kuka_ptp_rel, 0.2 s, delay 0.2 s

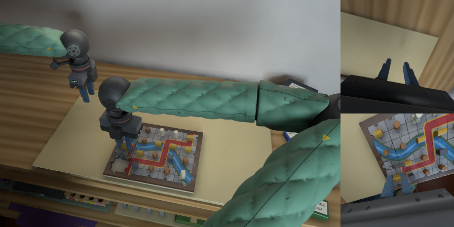R joints 109 38 -101 131 -79 81 -87, 537 -53 87, 1 0 -100, -4 -100 0, 19. L joints 114 44 -111 113 -76 80 -21, 708 157 95, 0 0 -100, 100 7 0, 34. Torso joints 502. Camera 77 -316 733, 69 18 -70, 27 -96 2

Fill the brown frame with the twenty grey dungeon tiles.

R: PTP_REL {A1 -1.12, A2 -0.08, A3 -0.53, A4 0.74, A5 -1.72, A6 -0.77, A7 0.23}
R: GRIP(0.0)
